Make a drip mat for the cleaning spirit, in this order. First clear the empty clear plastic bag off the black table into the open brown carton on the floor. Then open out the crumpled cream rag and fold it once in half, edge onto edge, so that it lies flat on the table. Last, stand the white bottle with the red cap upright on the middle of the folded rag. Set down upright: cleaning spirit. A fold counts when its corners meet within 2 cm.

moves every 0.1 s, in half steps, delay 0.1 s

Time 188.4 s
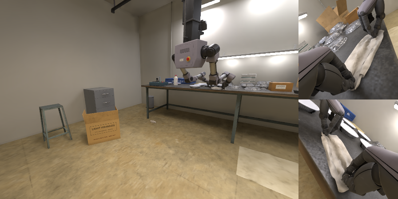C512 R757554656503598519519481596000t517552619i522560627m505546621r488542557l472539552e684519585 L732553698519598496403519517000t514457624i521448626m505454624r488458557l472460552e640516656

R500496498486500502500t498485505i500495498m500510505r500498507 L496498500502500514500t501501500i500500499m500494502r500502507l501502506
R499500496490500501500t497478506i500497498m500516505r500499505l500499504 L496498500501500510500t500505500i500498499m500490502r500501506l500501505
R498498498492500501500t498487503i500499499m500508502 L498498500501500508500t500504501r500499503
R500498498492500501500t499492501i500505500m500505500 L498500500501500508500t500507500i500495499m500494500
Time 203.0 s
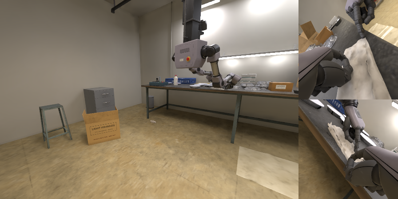C512 R759558634503597523519477595000t533578594i526610621m505540564r489538558l473536554e684526563 L756557684524597503424517563000t533422594i526390621m505460564r489462559l473464555e661489663

R518464482
R525452481
R524454483
R518468488
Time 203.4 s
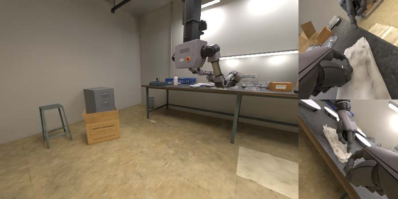C512 R764549630503597523519477595000t533578594i526610621m505540564r489538558l473536554e690525560 L756557684524597503424517563000t533422594i526390621m505460564r489462559l473464555e661489663

R509482495
hold
hold
hold
R498502500
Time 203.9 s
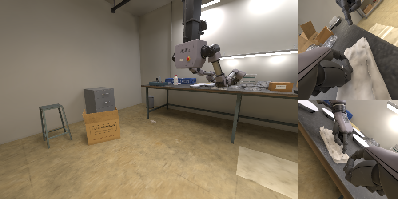C512 R765547629503597523519477595000t533578594i526610621m505540564r489538558l473536554e692524560 L756557684524597503424517563000t533422594i526390621m505460564r489462559l473464555e661489663

hold
R498502500
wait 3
R498500502 L496500500
R499500506 L492490501502498502500
R498500518500498502500 L481480506500496502500
